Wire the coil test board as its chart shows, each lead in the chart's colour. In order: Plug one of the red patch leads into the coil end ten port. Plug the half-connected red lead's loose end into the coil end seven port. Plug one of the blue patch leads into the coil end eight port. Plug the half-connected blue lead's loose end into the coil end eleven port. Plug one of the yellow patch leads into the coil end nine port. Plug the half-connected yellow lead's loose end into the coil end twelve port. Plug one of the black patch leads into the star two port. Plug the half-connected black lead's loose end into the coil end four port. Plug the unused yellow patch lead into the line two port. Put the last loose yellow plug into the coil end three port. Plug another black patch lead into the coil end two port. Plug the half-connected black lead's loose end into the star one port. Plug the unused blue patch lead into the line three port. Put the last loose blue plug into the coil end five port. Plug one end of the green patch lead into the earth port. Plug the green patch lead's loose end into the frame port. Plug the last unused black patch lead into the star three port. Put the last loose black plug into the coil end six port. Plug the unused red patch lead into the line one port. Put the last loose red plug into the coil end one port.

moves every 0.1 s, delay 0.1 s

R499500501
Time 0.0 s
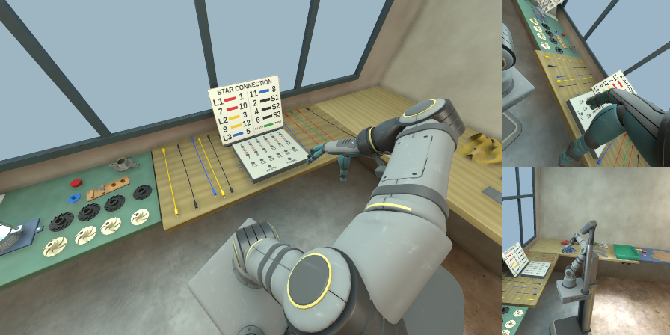C549 R550586329500600500424500564081t513490603i518589604m503590605e522554257 E451550

Rm500499500
Ri498500500m500484499
Ri496500500m500463488
Ri496500500m501453468
Ri497500500m502464463
Rm501483472
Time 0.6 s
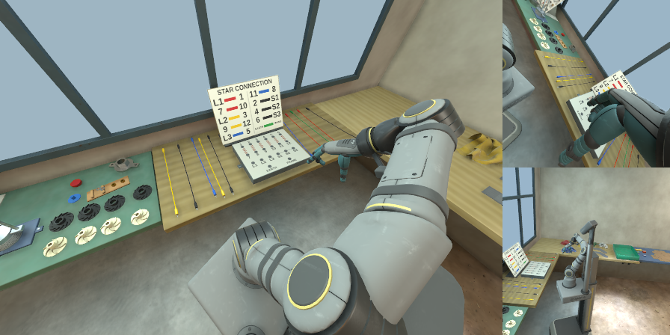C549 R550586329500600500423500564065t513490603i514589604m504546585e522554257 E451550

hold
Rm500498494
Rm500500496
Re497498502
Re493495506
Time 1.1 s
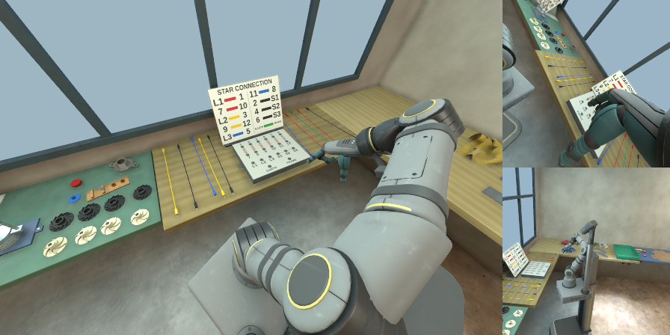C549 R550586329500600500423500564061t513489603i513589604m505537563e522554257 E451550

hold
hold
hold
hold
B499495498
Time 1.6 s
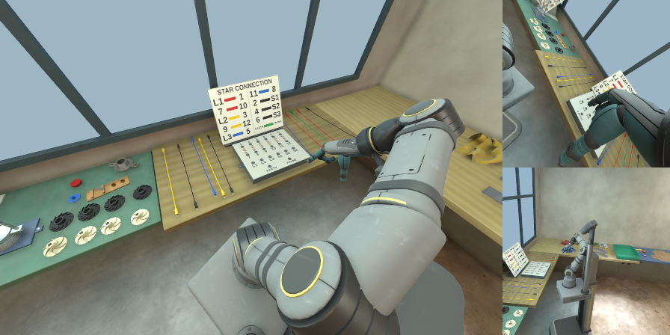C549 R550586329500600500423500564061t513489603i513589604m505537563e520553258 E451550

B498487494
R501500502 B497478490
B496470486
B494461482
B493454479
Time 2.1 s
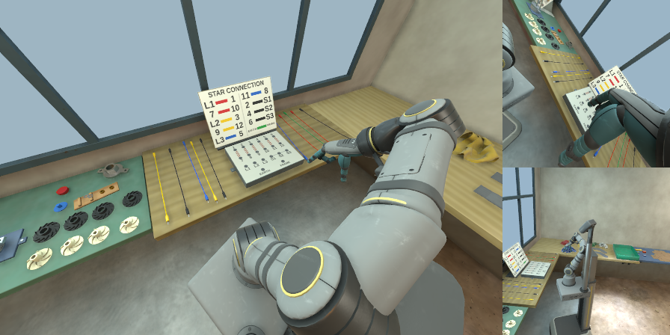C549 R550586330500600500424500564061t513489603i513589604m505537563e519553257 E451550

B492447476
B491442473
B489437471
B489433469
B488429468
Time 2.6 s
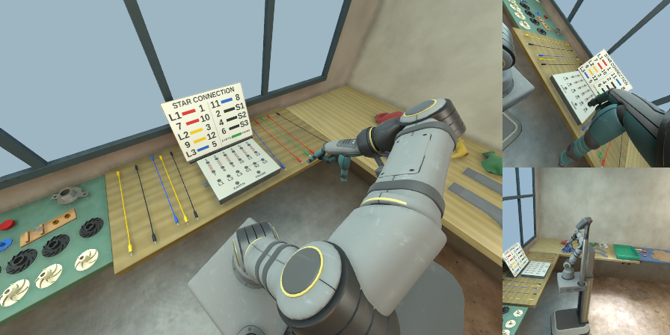C549 R550586329500600500424500564061t513489603i513589604m505537563e518553256 E451550

B488428467
B488427466
B488428466
B488429467
B489432469
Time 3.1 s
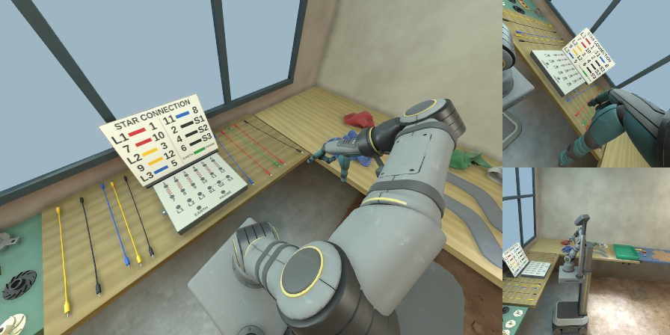C549 R550586329500600500424500564061t513489603i513589604m505537563e518553255 E451550

B490435470
B491440472
B491446475
B492452478
B494459481
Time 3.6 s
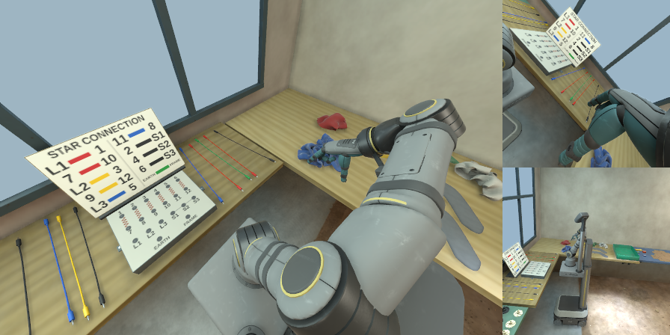C549 R550586329500600500423500564061t513489603i513589604m505537563e518553256 E451550

B495467485
B496476489
B498484493
hold
hold
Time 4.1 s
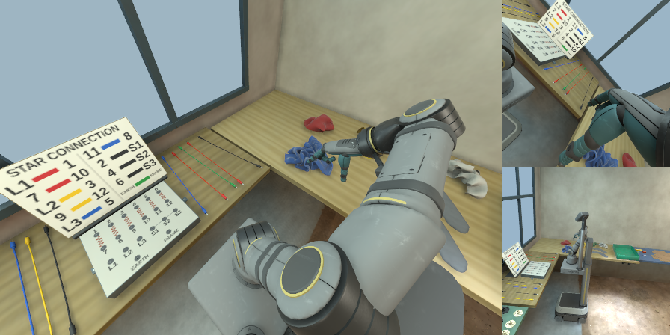C549 R550586329500600500423500564061t513489603i513589604m505537563e520553258 E451550

hold
hold
hold
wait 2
E506501
E528504
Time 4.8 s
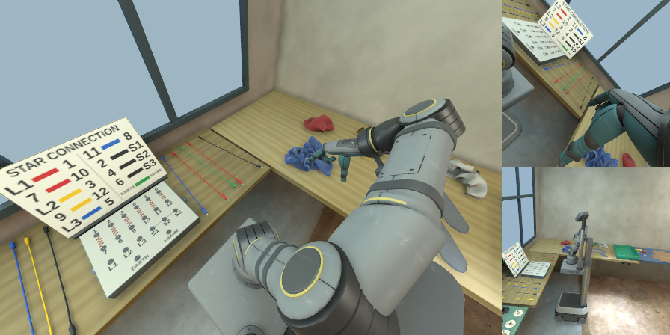C549 R550586329500600500423500564061t513489603i513589604m505537563e520553258 E451550

E560509
E594515
E620519
E632520
E627519
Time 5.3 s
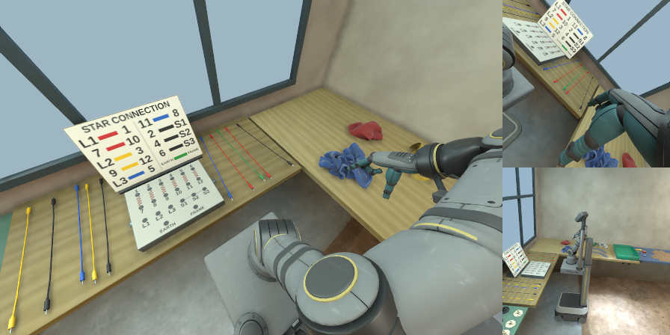C552 R577586310500600500448500585061t513489603i513589604m505537563e526552252 E470553

E606516
E571511
hold
hold
hold
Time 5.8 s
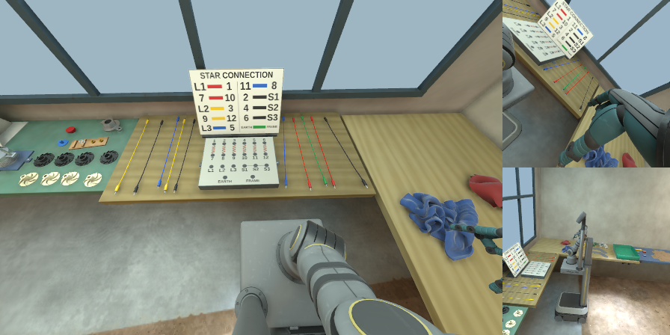C556 R603585265500600500496500600061t513489603i513589604m505537563e530551239 E499557

hold
hold
hold
R498502504499499500500t500501500i500499500
R494505508497497501500t500506501i500494501
R488512516493493502500t500510499i499489497
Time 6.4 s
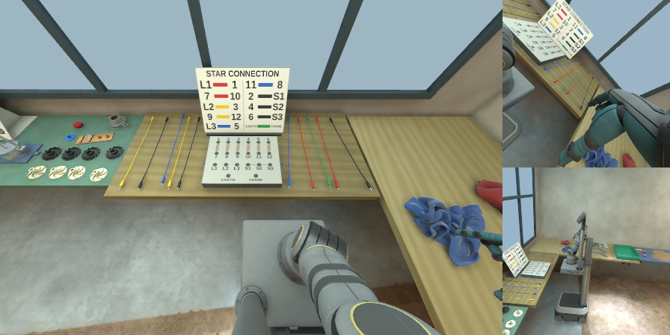C556 R603585263500600500497500600059t513490603i513588604m505537563e530551238 E500557

R482518524489489504500t500512494i500485489
R476525534485486506500t500513488i500487487
R471531542482483508500t500511488i501490490
R470535549480482509500t501511492i501490496
R470537552480481510500t501511496i501490499
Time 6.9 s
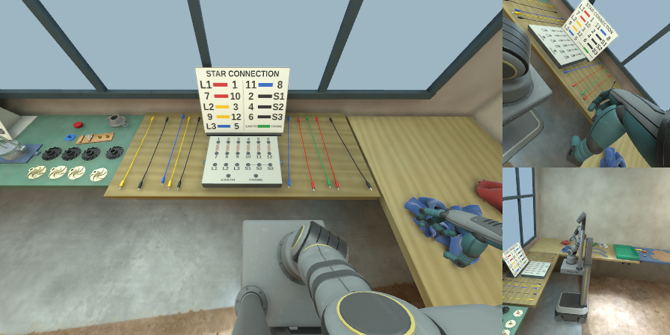C556 R593595275494598479478519596031t513509593i513567592m505537563e529550240 E500557

R473538554481480511500t501510499i500495500
R475539554482480511500t500504499i500495500
R476539555484480512500
R477539556486480512500
R477539556488479512500t500501500
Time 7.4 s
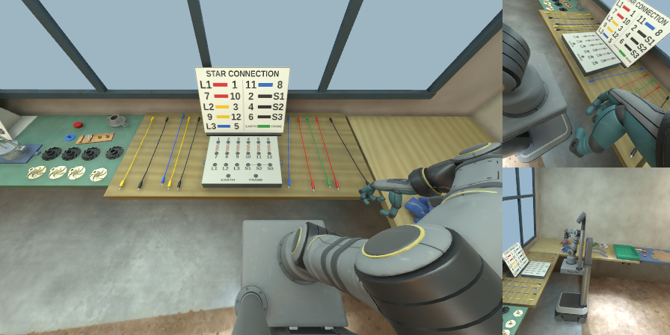C556 R581611297490586450447538576017t514518590i514558592m505537563e539544255 E500557

R478539556490479513500
R479538556492478513500t500503500
R479539556493477514500t500504499i501495498m500500499
R478539556494477515500t500502500i500500499m501500500
R477540555494476517500i500501500
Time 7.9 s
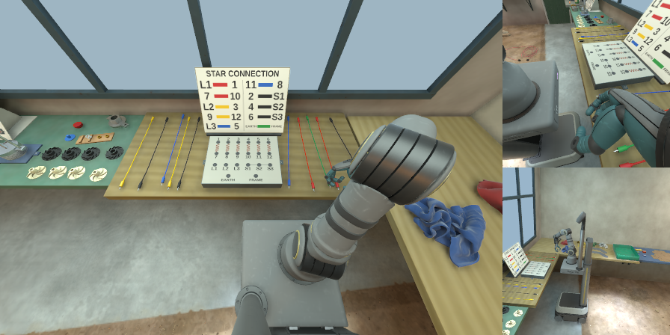C556 R571628320494575434419535547013t514521590i515556591m505537562e548546288 E500557

R477540553495477518500
R477540551497477519500
R478538547498479518500
R479535542500480516500
R483528533501484513500
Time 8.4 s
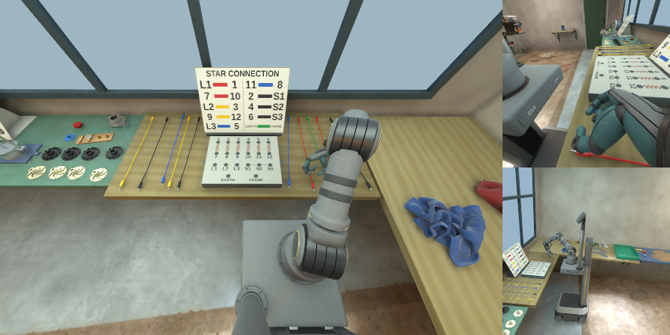C556 R560645341499568427402513513013t514521590i514558591m506537562e553565317 E500557

R487522524501488510500
R492514515501493507500
R495508509501496504500
R498503505501498502500
hold
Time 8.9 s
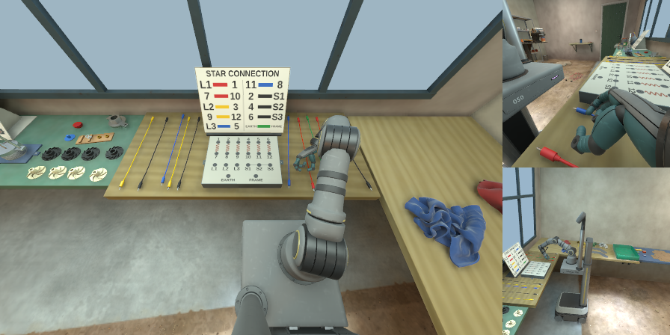C556 R556653350502569428400501498013t514521590i514558591m506537562e554580326 E500557

hold
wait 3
R503501498t500497500i500502500
R507503495
R514506491501499500500t500498500
R520509487
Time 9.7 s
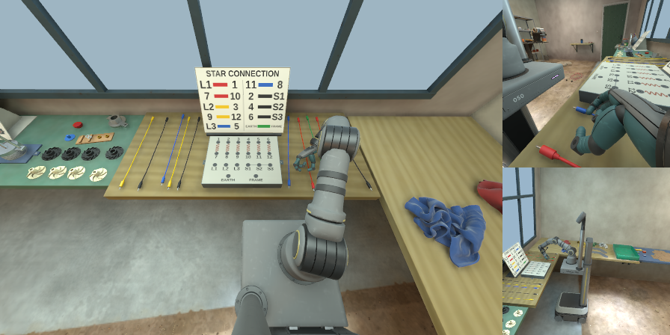C556 R556653349502569428400500498016t514520590i514559591m506537562e554580327 E500557

R523511485
R523512484501499500500
R519513485
R514513488
R508511492501500500500
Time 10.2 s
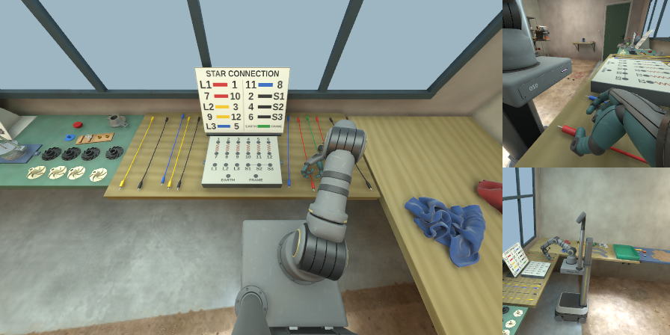C556 R565658344502570429400500497017t514519590i514560591m506537562e558581326 E500557

R504508495
R501504497
hold
hold
hold
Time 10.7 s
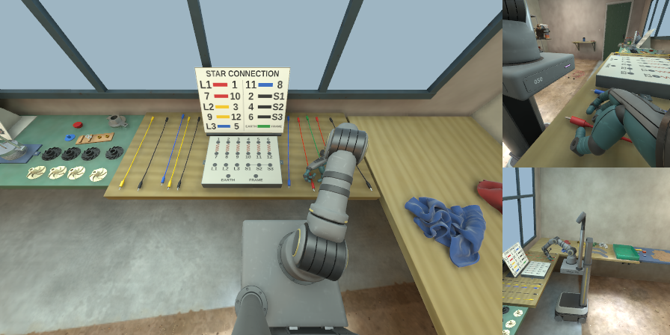C556 R567661341502571429400500497017t514519590i514560591m506537562e559582326 E500557

R497506494t501505500i500495500
R494511488499501500500
R494513488
R496509493i500495500
R499505498t500501500i501495500
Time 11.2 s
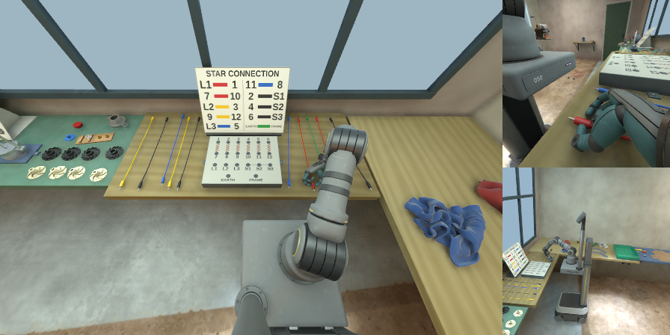C556 R566665338502570429400500497010t515524591i514555592m506537562e559582326 E500557

Rt499497500
Ri500495500
R501502500i500496500
Ri500496501
Ri500496501
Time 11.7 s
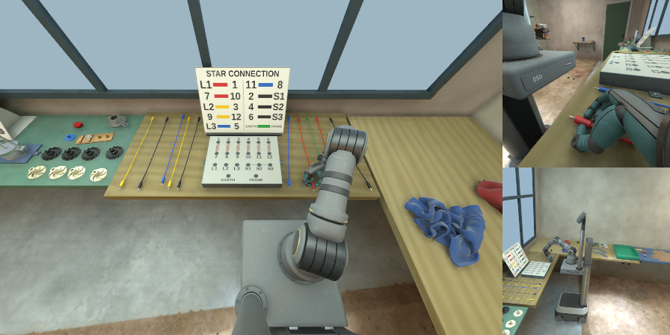C556 R565665338502570429400500498008t515522590i515549591m506537562e559582326 E500557

Ri500496501
Ri500496500
Rt499501500i500499499
Rt500505498i501496497m500500498
Rt500509497i502493495m500500497
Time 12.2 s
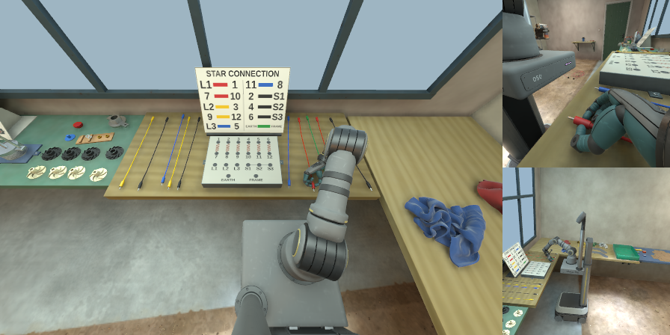C556 R565665338502570429400500498006t515522590i516545591m506537562e559582326 E500557

Rt500510497i502491495
R500497500t500509497i501490495m500500497
R500494499
R500491500m500500497
R500490500t500505497i502493496
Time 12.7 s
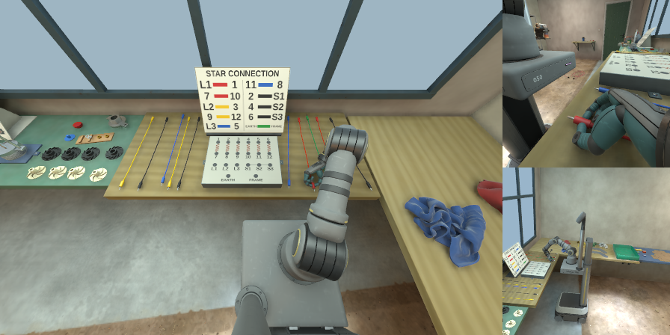C556 R565664338502570429400500497003t515526590i516545592m506537559e559581326 E500557

R500492500m500500497
Rt500502499i500495497
Rt500502498m500500498
Rt501502498m500500498
Rm500500498
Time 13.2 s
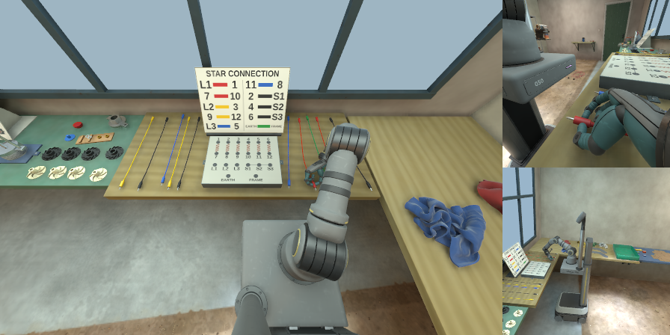C556 R565662338502570429400500497003t515526590i516545592m506538555e559579325 E500557

hold
hold
R501495497501503499500
R503488492502507498500t500503498i501494496m500500499
R505475484503513496500
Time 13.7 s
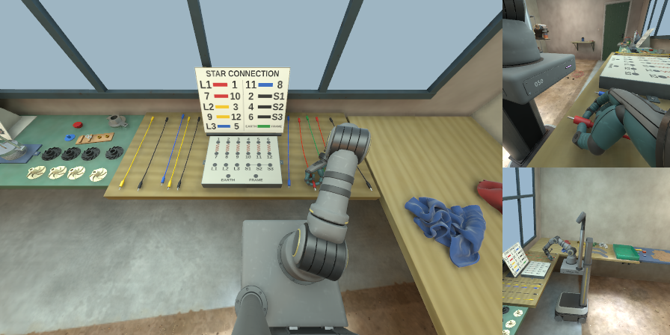C556 R565661337501571429400501499003t515526590i516545592m506538553e559579325 E500557

R506464477505519494500e495456470
R507453470506526492500e491446457
R507445464506530491500t500504498i501493496
R507440462505531491500t500505497i502492495
R507438461503531491500t500507497i502490494
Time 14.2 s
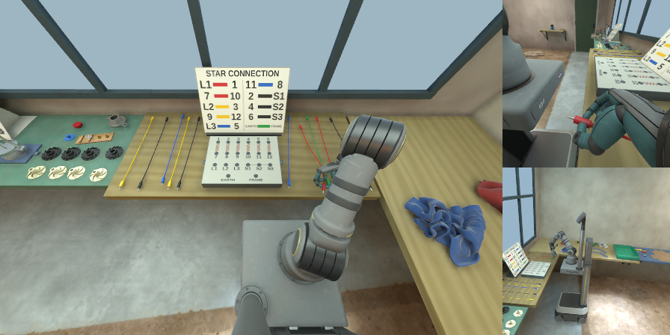C556 R568643326486577438406510533003t515526590i516545592m506538553e557560310 E500557

R506438462501530492500t501508496i503489493
R505437463500529493500t501510495i502488492
R503436464499527494500t501511494i502487491
R501435466498526495500i503487491
R498434469497524497500
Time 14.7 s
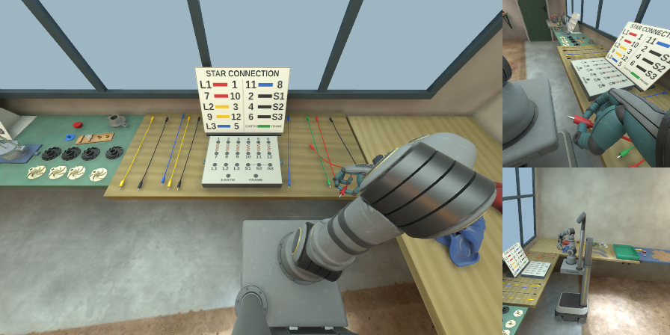C556 R570616310470581449431519570002t515526590i516545592m506538553e548543278 E500557

R494436474497522499500
R485443485498519500500
R476454497499515500500
R466473514501509499500
R461492528503503497500
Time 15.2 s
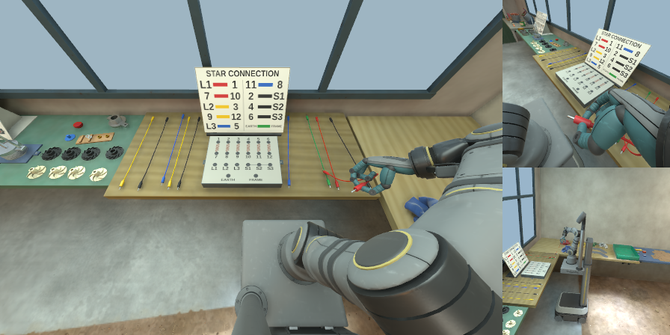C556 R564591303459581458455522587002t515526590i516545592m506538553e537544253 E500557

R458513539504498494500
R457527545506495490500
R458536547507492487500
R459540547508490485500
R460543547509489484500
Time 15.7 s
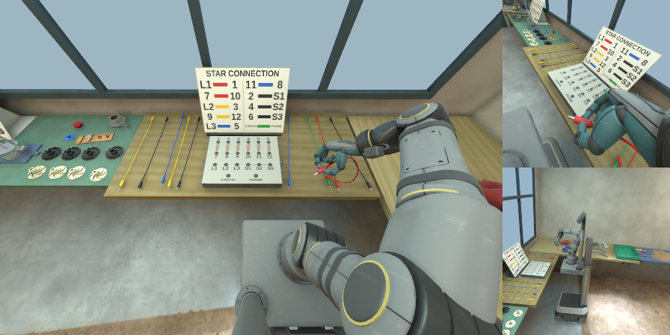C556 R546599319472588463454522586002t515526590i516545592m506538553e535546248 E500557

R460544547510488482500
R460544546512486481500
R459543546514484480500
R459543545516482480500
R459542545518480480500
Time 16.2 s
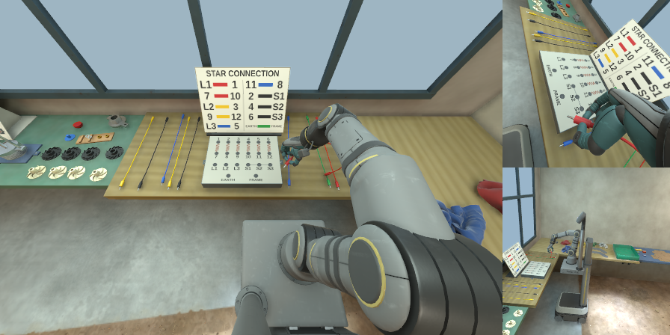C556 R529618339504597475443523579002t515526590i516545592m506538553e537544256 E500557

R460540544520479481500
R461538543522477483500
R462534540524476485500
R464531538525475487500
R467527536525475490500
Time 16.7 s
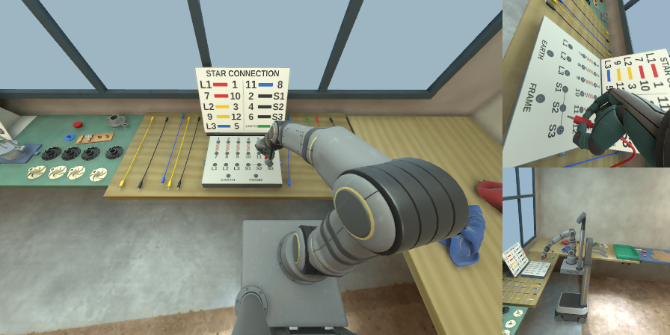C556 R513634358532594511426518564002t515526590i516545592m506538553e538543273 E500557

R469525534525475493500
R471522530524475496500
R474520527522476498500
R480516523519479500500
R485513519516483501500e497511528
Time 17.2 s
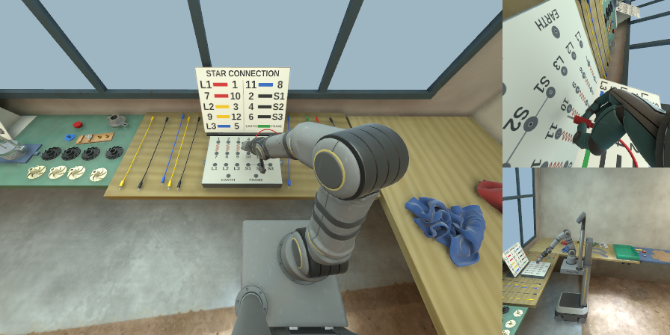C556 R500644372528580553408506539002t515526590i516545592m506538553e535546289 E500557

R490509513512488501500
R493506508508492501500t501507497i502490494
Rt500503498i501494496
hold
hold
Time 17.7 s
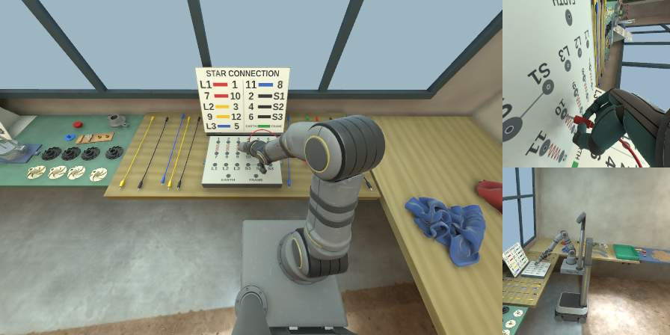C556 R496646377518572567403500525003t515526590i516545592m506538553e534549297 E500557

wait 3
R501500501
hold
hold
R500501501
R499502502
R498503503
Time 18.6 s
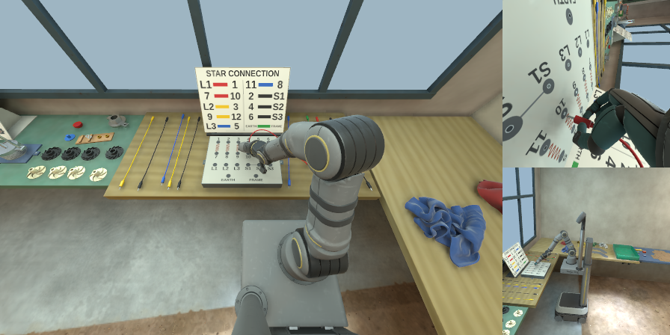C556 R496647378518572567403500525003t515526590i516545592m506538553e534549298 E500557

R499503502
R500504501
R501504500
R501504500
R500503500
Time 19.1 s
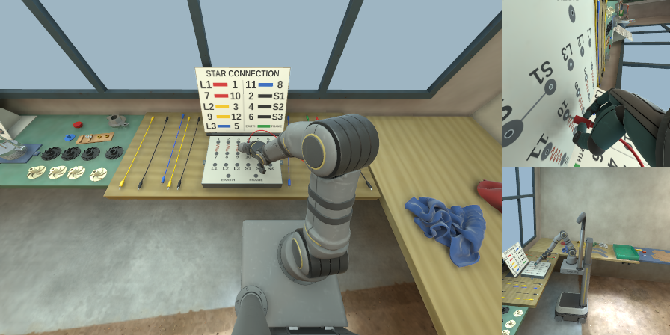C556 R495648378518572567403500525003t515526590i516545592m506538553e533550299 E500557

R500503498
R500502497
hold
R501501498i501492496
Rt501505498i502491495
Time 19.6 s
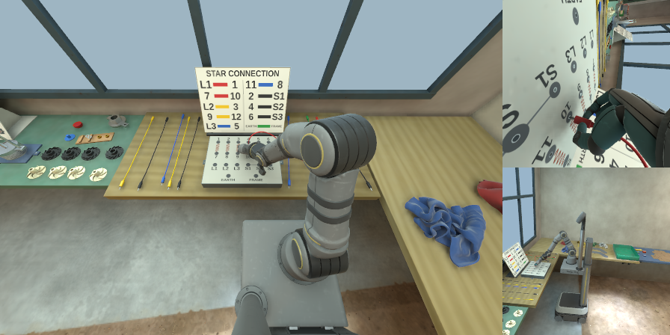C556 R495649377518572567403500525003t515526590i516545592m506538553e533550300 E500557

Rt500506497i502490494
Rt501508496i503489493
Rt501510495i503487491
R501502500t502516491i504482486
R502505499
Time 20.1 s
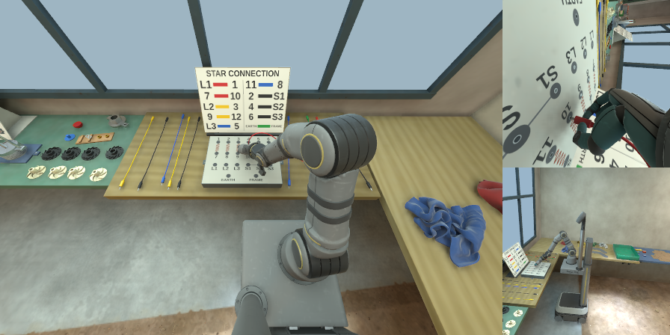C556 R495650377517572567403500525002t515526590i516545592m506538553e533550300 E500557

R502507499t502518490i505480485
R502509499
R501509500
R500510500
R501510499
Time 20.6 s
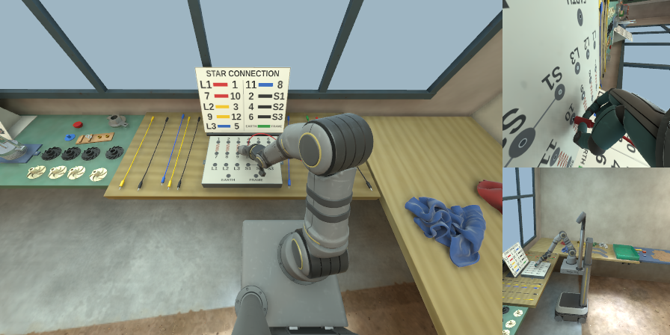C556 R495651377517572568403500525002t514527590i516545592m506538553e533551301 E500557

R502510497
R504508498
R505507499
R505507501
R504508503
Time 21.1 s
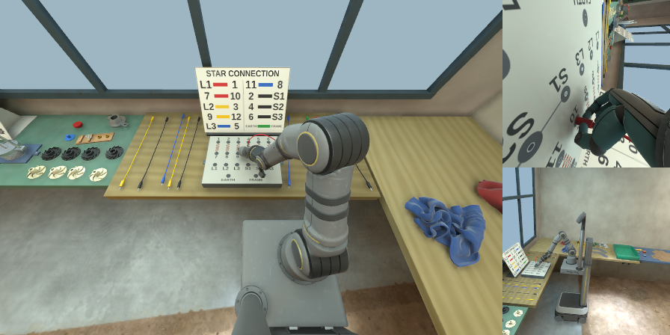C556 R495653377517572568403500525002t513527590i515546593m506538553e532552302 E500557

R503508502
R502509501
R502509500
hold
hold
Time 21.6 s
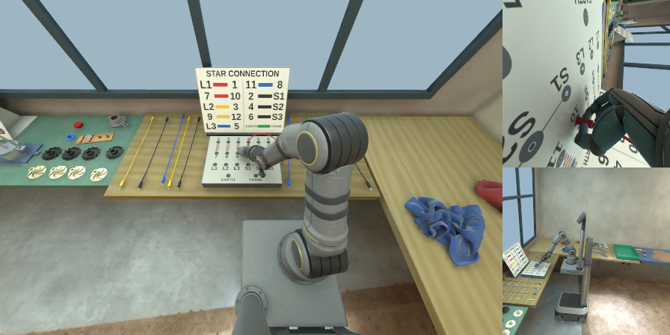C556 R495653377517571568403499525002t513527590i515546593m506538553e532552303 E500557

R502505500
R502502500
R502500500
R502499500
hold
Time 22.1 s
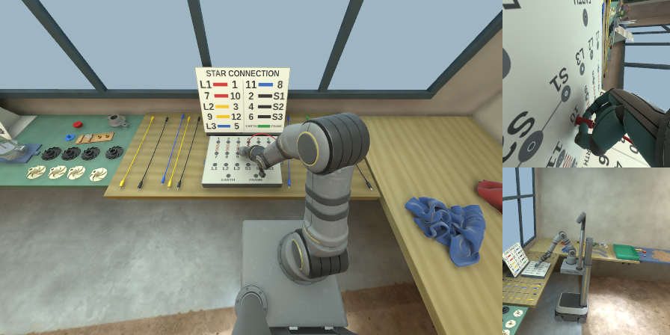C556 R495653377517572567403500525002t513527590i515546593m506538553e532552302 E500557

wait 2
Rt502510495i503489493
R502499499t499500500i500499500
Rt500499500i500501500
R502499499t500498500i500501500
R501498499t500497499i500501499
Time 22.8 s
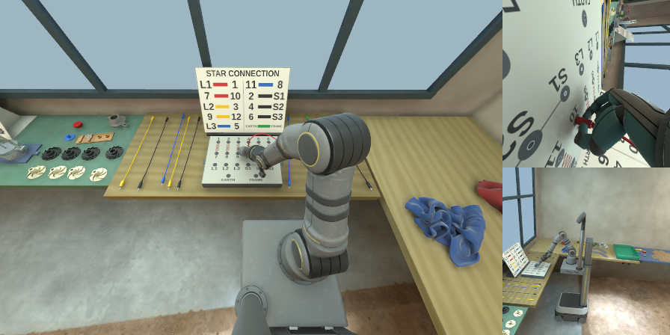C556 R495652377517572567403500525003t513526590i515547594m506538553e532551302 E500557

R501497498t500497500i500502499
R500496497t500493500i499511498m500499504
R499495496i499513498m500499506
R498492493t501498501i499508499m500499507
R497489489499499499500i500502500m500500505
